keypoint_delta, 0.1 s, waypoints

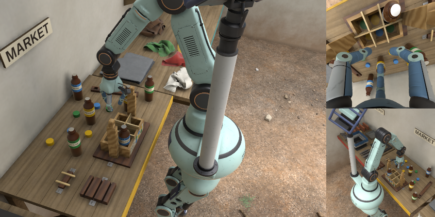R -156 813 862, 1 100 -2, -91 0 -41, 46, tips 0 -31 147, 27 16 147, -27 15 147. Base. Camera 1041, 6 69 72, 100 -8 0

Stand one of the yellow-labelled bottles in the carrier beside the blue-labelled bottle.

R462510531492501496500499500t500501500i500500500m500500500 B500500500
